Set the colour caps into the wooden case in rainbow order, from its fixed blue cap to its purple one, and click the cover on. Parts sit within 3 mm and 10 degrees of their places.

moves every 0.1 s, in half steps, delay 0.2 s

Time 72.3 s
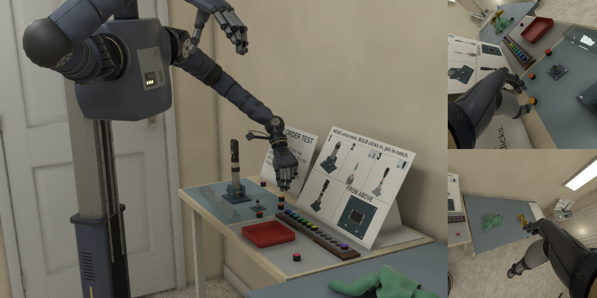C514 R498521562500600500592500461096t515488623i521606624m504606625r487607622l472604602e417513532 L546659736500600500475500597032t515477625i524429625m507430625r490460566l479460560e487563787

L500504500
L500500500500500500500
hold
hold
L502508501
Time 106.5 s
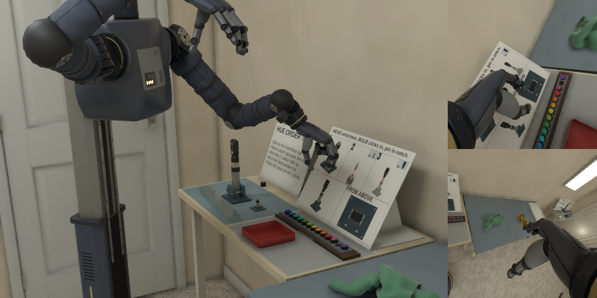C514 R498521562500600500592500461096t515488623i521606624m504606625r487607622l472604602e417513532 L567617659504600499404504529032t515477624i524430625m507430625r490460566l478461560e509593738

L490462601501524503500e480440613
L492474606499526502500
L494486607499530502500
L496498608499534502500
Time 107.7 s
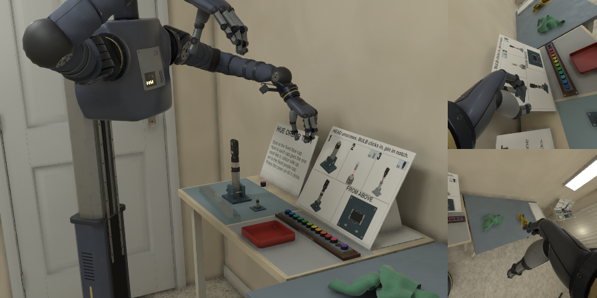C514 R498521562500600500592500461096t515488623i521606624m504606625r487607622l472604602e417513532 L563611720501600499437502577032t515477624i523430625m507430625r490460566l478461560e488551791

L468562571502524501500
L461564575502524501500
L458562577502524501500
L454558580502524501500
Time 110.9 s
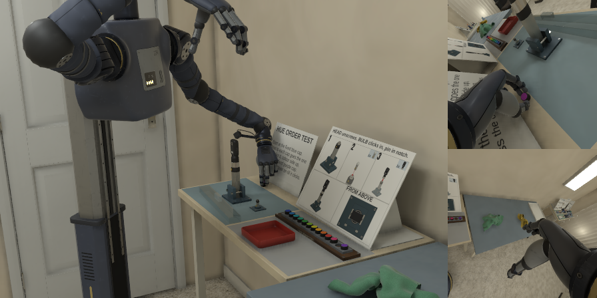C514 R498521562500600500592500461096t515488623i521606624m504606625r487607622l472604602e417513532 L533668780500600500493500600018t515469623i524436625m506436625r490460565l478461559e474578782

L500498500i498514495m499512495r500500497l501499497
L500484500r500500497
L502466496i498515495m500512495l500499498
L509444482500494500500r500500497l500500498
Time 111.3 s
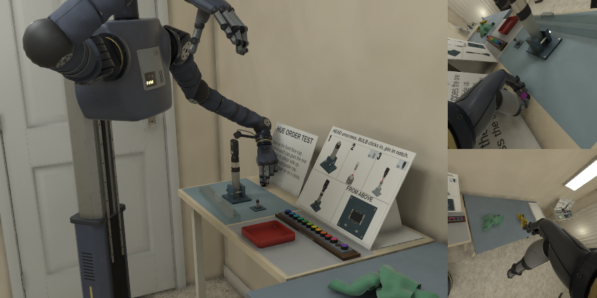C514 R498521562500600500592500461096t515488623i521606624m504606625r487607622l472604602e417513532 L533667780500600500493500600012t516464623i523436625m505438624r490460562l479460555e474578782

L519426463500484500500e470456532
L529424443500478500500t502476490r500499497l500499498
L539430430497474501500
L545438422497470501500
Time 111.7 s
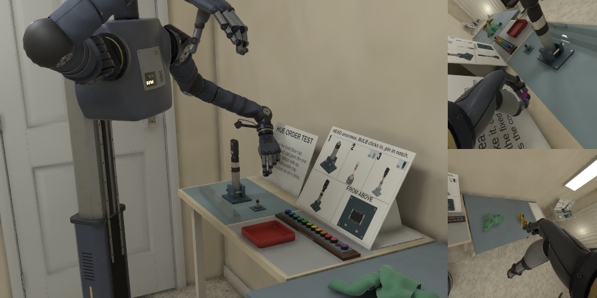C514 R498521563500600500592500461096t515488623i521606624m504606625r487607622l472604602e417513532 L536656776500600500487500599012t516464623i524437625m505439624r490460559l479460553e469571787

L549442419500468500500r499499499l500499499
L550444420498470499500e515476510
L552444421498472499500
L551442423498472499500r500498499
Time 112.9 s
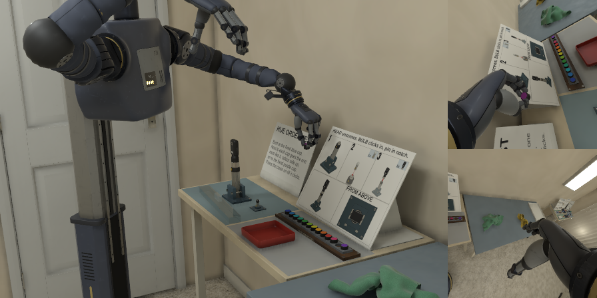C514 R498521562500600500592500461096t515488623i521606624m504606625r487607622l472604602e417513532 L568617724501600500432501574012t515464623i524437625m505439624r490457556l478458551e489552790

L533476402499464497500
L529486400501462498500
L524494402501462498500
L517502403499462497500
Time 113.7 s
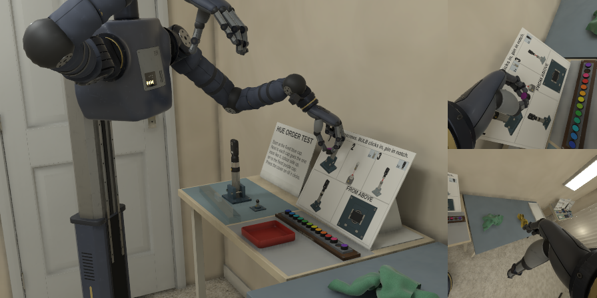C514 R498521562500600500592500461096t515488623i521606624m504606625r487607622l472604602e417513532 L579612683502600499404502528012t515464623i524437625m506438625r490457556l478458551e508584757

L499538402501464498500
L496546403501464498500
L495552405501464498500
L493560409501466498500
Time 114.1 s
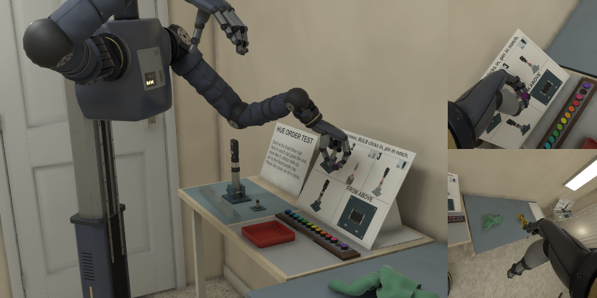C514 R498521562500600500592500461096t515488623i521606624m504606625r487607622l472604602e417513532 L579620661502600500400502501012t515464623i524437625m507438625r490457556l478458551e512592731

L491566414501468498500
L490574420499472497500
L489580426498474499500
L489588438500478500500e491480417
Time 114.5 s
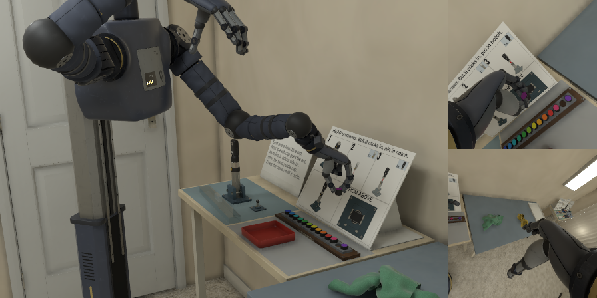C514 R498521562500600500592500461096t515488623i521606624m504606625r487607622l472604602e417513532 L578633641503600501403503475012t515464623i524437625m507438625r490457556l478458551e510595706

L491594452500484500500e503470429
L496588473500490500500e510470451
L498572490498494499500e509474464
L500550500e505482478
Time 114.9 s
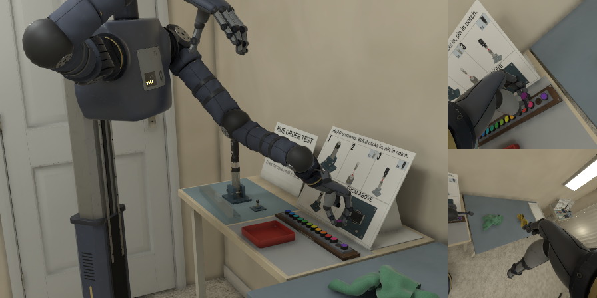C514 R497521562500600500592500461096t515488623i521606624m504606625r487607622l472604602e417513532 L575650629503600502407503462012t515464623i524437625m507438625r490457556l478458551e508591687

L499528502e502490488
L499514502e502498496
hold
hold
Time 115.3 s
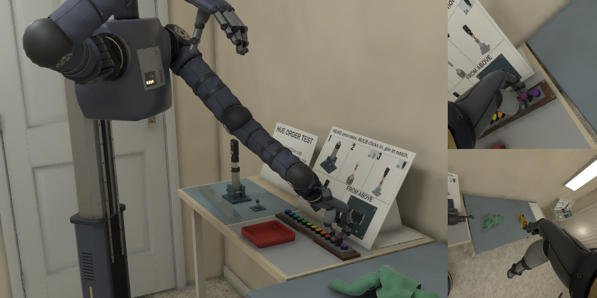C514 R498521562500600500592500461096t515488623i521606624m504606625r487607622l472604602e417513532 L575662628503600501409503460012t515464623i524437625m507438625r490457556l478458551e509586681

hold
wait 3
L499502502
L501506503
L502508501
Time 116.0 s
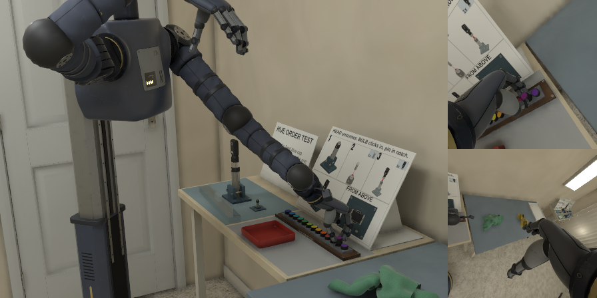C514 R498521562500600500592500461096t515488623i521606624m504606625r487607622l472604602e417513532 L575662628503600501409503460012t515464623i524437625m507438625r490457556l478458551e509586681

L500508500e506492492
L498508499e506490492
L500508500e504492493
L500508500e501496494
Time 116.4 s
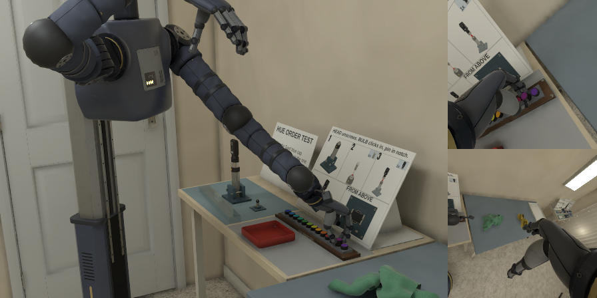C514 R498521562500600500592500461096t515488623i521606624m504606625r487607622l472604602e417513532 L575664628503600501409503460012t515464623i524437625m507438625r490457556l478458551e509585680

hold
hold
hold
Lt501488496i499508498m499506498
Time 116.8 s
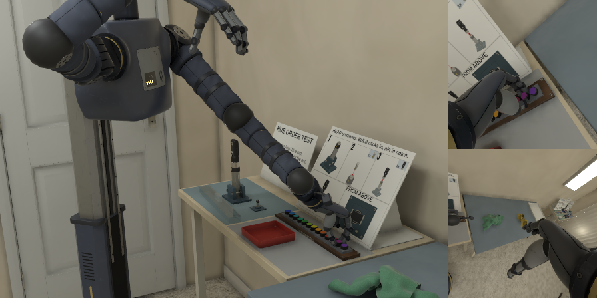C514 R497521562500600500592500461096t515488623i521606624m504606625r487607622l472604602e417513532 L575665628503600501409503460012t515464623i524437625m507438625r490457556l478458551e510584679

L500500500t501500500i500501500m500501500
Lt500502500i500499500m500499500
Lt500502500i500497500m501497500
Lt500502500i500496500m500495500
Lt500507500i500493500m500493500r500501502l500501501
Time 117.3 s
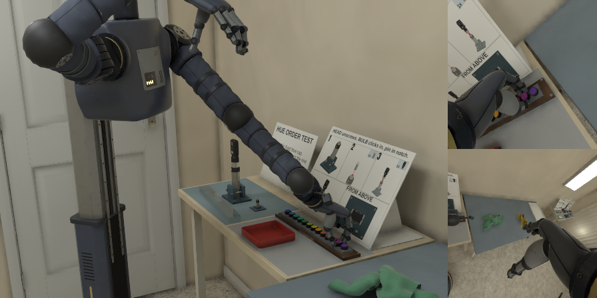C514 R498521562500600500592500461096t515488623i521606624m504606625r487607622l472604602e417513532 L575665628503600501409503460014t515466623i524436625m506438625r490457556l478458551e510584679

Lt500508501i500494500m500494500r500504504l500500503
Li500498500r500501505l500501503
Lt500504501m500499500r500501503l501502506
Lr500499504
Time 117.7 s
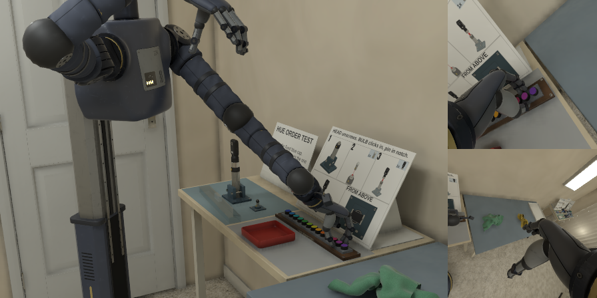C514 R498521562500600500592500461096t515488623i521606624m504606625r487607622l472604602e417513532 L575665628503600501409503460028t515473624i524429625m507431625r490458558l478459552e510584679

Ll500500503
Lr500500503l500500502e508494502
L500498500r500500502
hold
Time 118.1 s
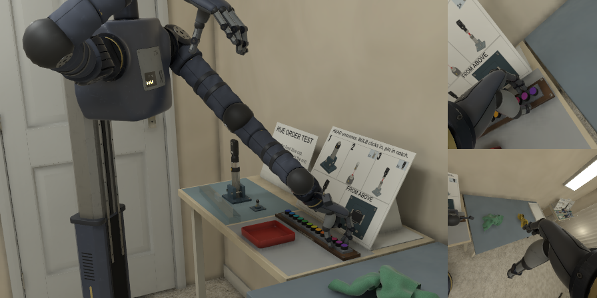C514 R498521562500600500592500461096t515488623i521606624m504606625r487607622l472604602e417513532 L575665628503600501409503460032t515477625i524430625m507429625r490459563l478460558e510584679

L499492502r500501501
L499480502r500501501
L494474508
L482476518r500500501
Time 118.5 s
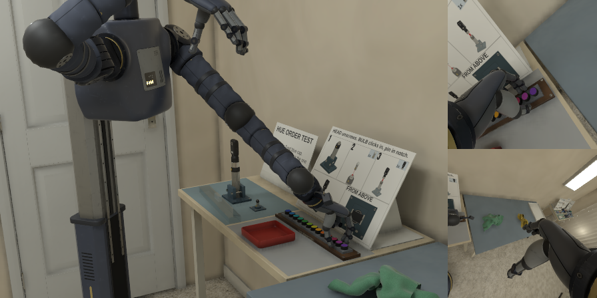C514 R498521562500600500592500461096t515488623i521606624m504606625r487607622l472604602e417513532 L575665628503600501408503460032t515477625i524430625m507429625r490459565l478461559e511584680

L468480535
L447482554
L432486571
L424492578
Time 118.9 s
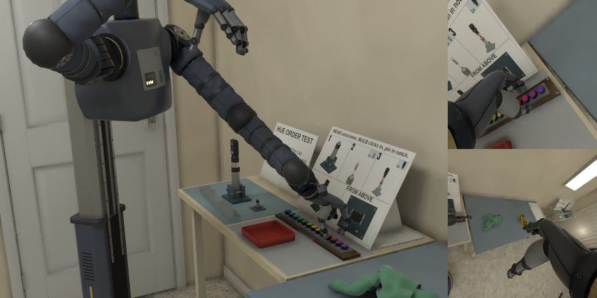C514 R498521562500600500592500461096t515488623i521606624m504606625r487607622l472604602e417513532 L571659632503600501408503460032t515477625i524430625m507429625r490460566l478461559e513588692

L423496579501500503500
L423500579
L424502578
L425502579
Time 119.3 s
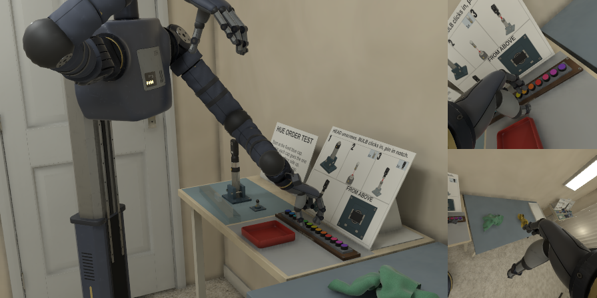C514 R498521562500600500592500462096t515488623i521606624m504606625r487607622l472604602e417513532 L558657646503600501408504460032t515477625i524430625m507429625r490460566l478461559e509596715

L425502580499500502500e470500588
L425502583e470492588
L427502584501502503500e468488587
L429502585e467484584
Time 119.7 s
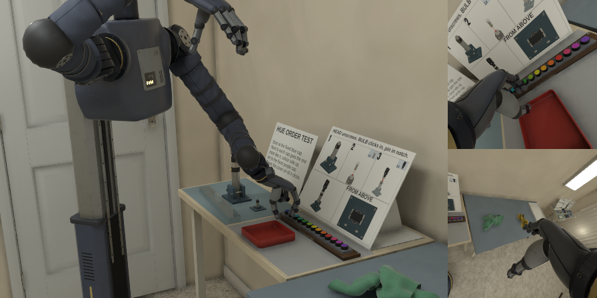C514 R498521562500600500592500461096t515488623i521606624m504606625r487607622l472604602e417513532 L539657666503600501408503460032t515477625i524430625m507429625r490460566l478461559e502598735

L432500584501502503500e467476584
L433496585499504502500e469466585
L434494588500504500500e472456585
L434494588500504500500
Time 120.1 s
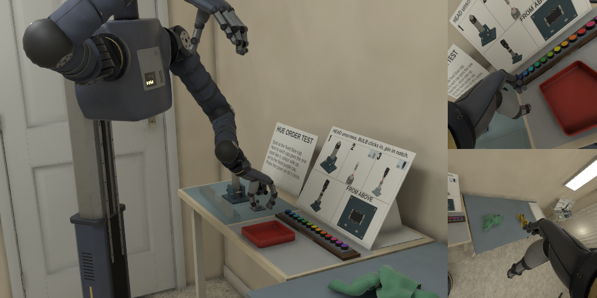C514 R498521562500600500592500461096t515488623i521606624m504606625r487607622l472604602e417513532 L524657684501600501408502461032t515477625i524430625m507429625r490460566l478461559e495595754

L434492588499504502500
L434490588501504503500
L435488586502506501500
L434490583
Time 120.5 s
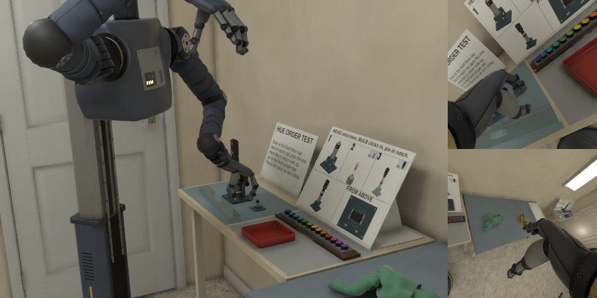C514 R498521562500600500592500462096t515488623i521606624m504606625r487607622l472604602e417513532 L510655704501600500407501464032t515477625i524430625m507429625r490460566l478461559e489584772

L438496576499504502500e492436546
L448502565
L462508548
L477514526
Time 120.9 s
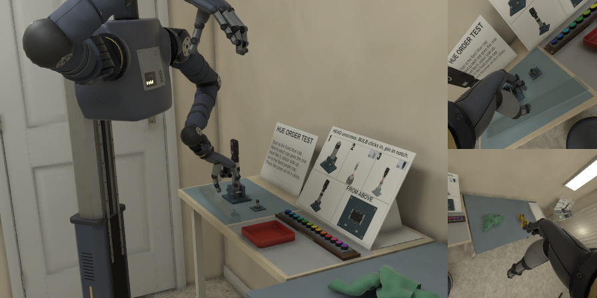C514 R498521562500600500592500461096t515488623i521606624m504606625r487607622l472604602e417513532 L497653720501600500406501467032t515477625i524430625m507429625r490460566l478461559e485569785

L491512513502502501500
L498506504
hold
hold
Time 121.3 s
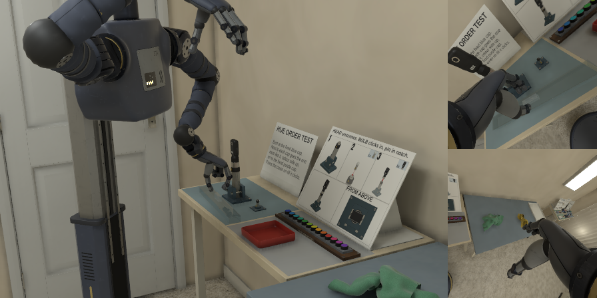C514 R498521562500600500592500461096t515488623i521606624m504606625r487607622l472604602e417513532 L490655729500600500405500468032t515477625i524430625m507429625r490460566l478461559e484565787

L500500500
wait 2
L500508500t501496499i500501500m500501500
L500518500t501488497i499505499m500505498r500500498l501500499
L500526500t500495500i500505500m500505500r500501500l501500501
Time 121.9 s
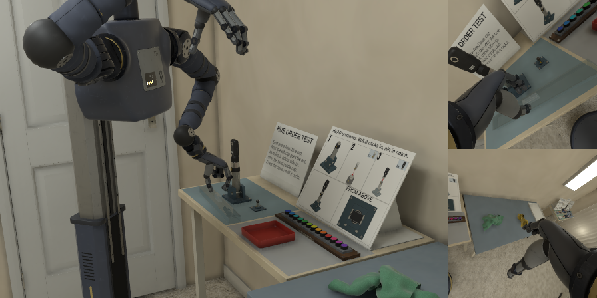C514 R498521562500600500592500461096t515488623i521606624m504606625r487607622l472604602e417513532 L490655729500600500405500469032t515477625i524430625m507429625r490460566l478461559e484565787

L500530500r500500501
L500526500t500501501i500503500m500503501r500500501
L499516502i500501500m500501500
L500508500t501487497i499506499m499506498r500500498l500500498
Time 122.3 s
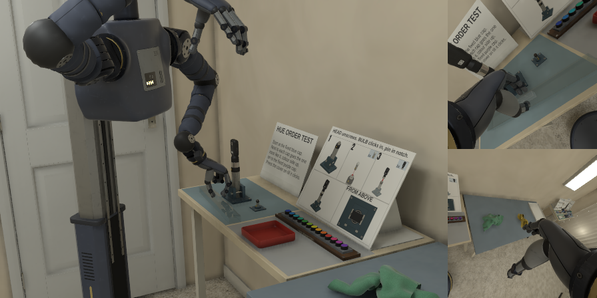C514 R498521562500600500592500461096t515488623i521606624m504606625r487607622l472604602e417513532 L490661729500600500405500469021t515471624i524435625m507434625r490460566l479461560e483568786

Lt500496499i500501499m500502499r500500499l500500499
L500500500t501487496i499507498m500507498r500500498l500500498
Lt502479491i498511496m500511495r500500497l500500497
Lt503472487i498514495m499514494
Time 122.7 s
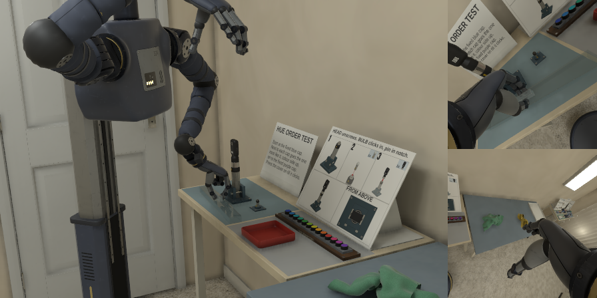C514 R498521562500600500592500461096t515488623i521606624m504606625r487607622l472604602e417513532 L490663729500600500405500469012t515465623i523438624m506438624r490460565l479461559e483570785

L500498500r500500497l501500498
L500492500i498514495m499514494r500500497l501499498
L500484500i498515495l501499498
L497474496500502500500r500500497l500500498
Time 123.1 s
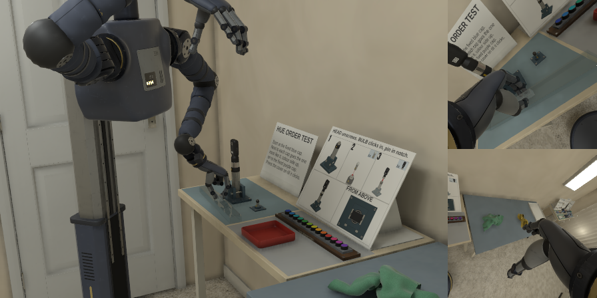C514 R498521562500600500592500461096t515488623i521606624m504606625r487607622l472604602e417513532 L490663729500600500405500469008t515463622i523439624m506439624r490460562l479460556e483569785

L495468493500504500500t503473487m499515493l500500498
L492472485500508500500
L488480476500514500500r500499498l500499498
L483486464500520500500
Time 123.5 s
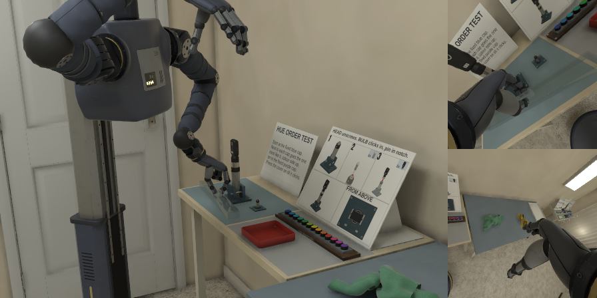C514 R498521562500600500592500461096t515488623i521606624m504606625r487607622l472604602e417513532 L490658729500600500405500470008t515463622i523440625m507440624r490460559l479460553e483567787

L480488456500524500500
L480488451498526499500t504473487r499499499l500499499e500520487
L478490450498528499500
L481492450500528500500
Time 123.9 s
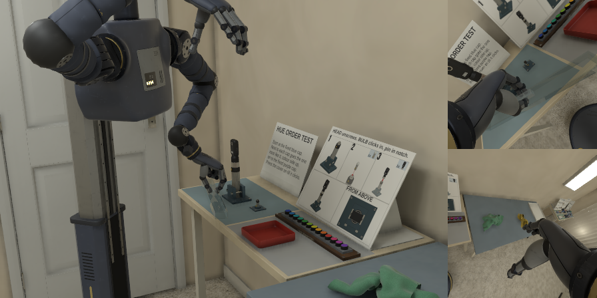C514 R498521562500600500592500461096t515488623i521606624m504606625r487607622l472604602e417513532 L486654720500600501401500487008t515463622i523440625m507440624r490459557l478459551e482569786

L481494450500528500500r500498500
L484494449500528500500
L486494450500528500500
L487496451500528500500
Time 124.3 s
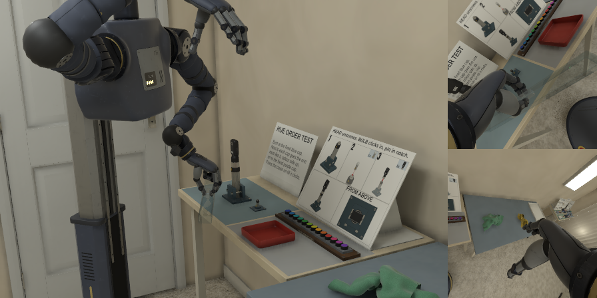C514 R498521562500600500592500461096t515488623i521606624m504606625r487607622l472604602e417513532 L481652709500600500400500508008t516463623i523440625m507440624r490458556l478458551e482575782

L491496452499528502500
L500498457499524502500e515514483
L506498463498522499500e519510485
L519498467498518499500
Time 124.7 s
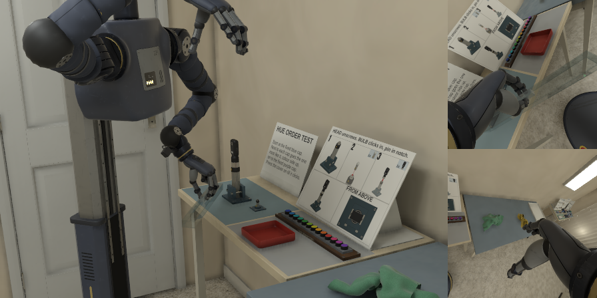C514 R498521562500600500592500461096t515488623i521606624m504606625r487607622l472604602e417513532 L479652698500600501404500529008t516463623i523440625m507440624r490457556l478458551e482580779

L530498473500514500500
L550498481
L569498489500500500500
L587494493499488502500
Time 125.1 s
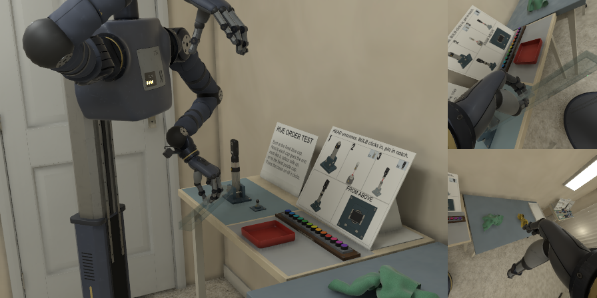C514 R498521562500600500592500461096t515488623i521606624m504606625r487607622l472604602e417513532 L484652691500600500409500540008t516463623i523440625m507440624r490457556l478458551e486581776

L597490492499478502500e537492490
L593484485500474500500e533502479
L584482478501472498500e528514472
L575482473501472498500
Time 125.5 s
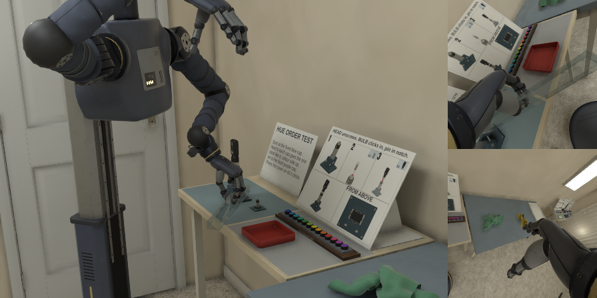C514 R498521562500600500592500461096t515488623i521606624m504606625r487607622l472604602e417513532 L503650689499600500405499530008t516463623i523440625m507440624r490457556l478458551e493579774

L570484469500472500500
L569486466500472500500
L569488462500472500500
L571490458501472498500e528528438
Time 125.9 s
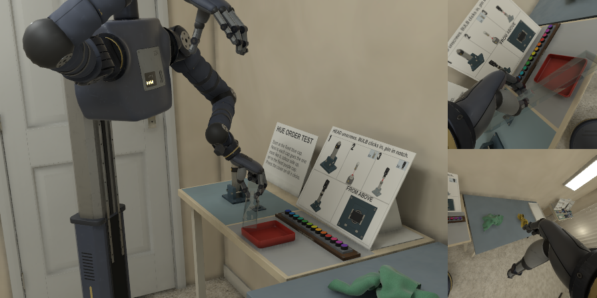C514 R497521562500600500592500461096t515488623i521606624m504606625r487607622l472604602e417513532 L520647683499600500400499509008t516463623i523440625m507440624r490457556l478458551e498583767

L574494457501472498500e529526432
L580500454500472500500e526524428
L583506453500472500500e527522422
L582512455499472497500e525518421
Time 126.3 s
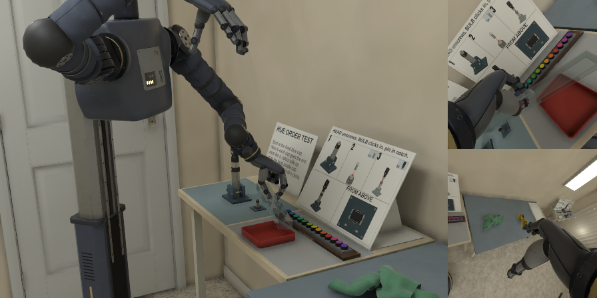C514 R498521562500600500592500461096t515488623i521606624m504606625r487607622l472604602e417513532 L536646674499600500401500488008t516463623i523440625m507440624r490457556l478458551e504590753

L577516456499476497500e522512423
L568516461500480500500e520506431
L558516467500484500500
L543518477499488497500
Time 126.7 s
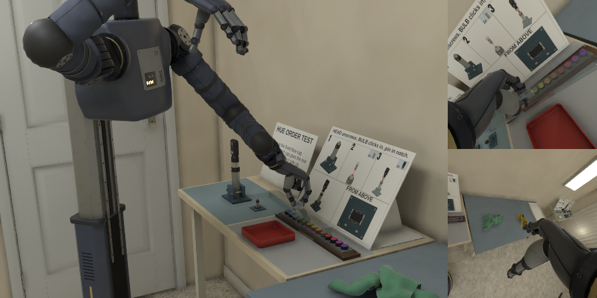C514 R498521562500600500592500461096t515488623i521606624m504606625r487607622l472604602e417513532 L553649663500600500405500469008t516463623i523440625m507440624r490457556l478458551e509594736

L532518485499492497500
L521514490501494498500
L509510496
Lt502474488m498515492r500500499
